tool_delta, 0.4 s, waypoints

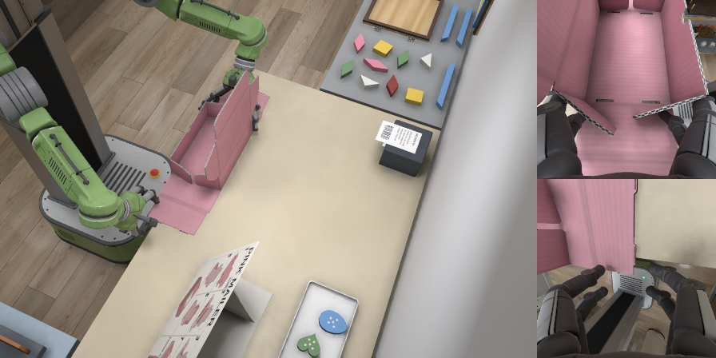R -300 1167 624, 17 88 44, -34 47 -81, 59, tips 18 -37 146, 18 38 147, -18 37 146, -18 -37 146. L -84 1153 934, -24 77 -60, -93 0 37, 126, tips 18 91 137, 18 -85 142, -18 -61 143, -18 57 144. Base. Camera 1179, 2 85 53, 100 -2 0

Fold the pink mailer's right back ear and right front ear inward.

R501501502500501499500t500501500i500500500m500500500r500500500 L496504509499500500500t500502498i500499499m500496500r500497501 B500500500
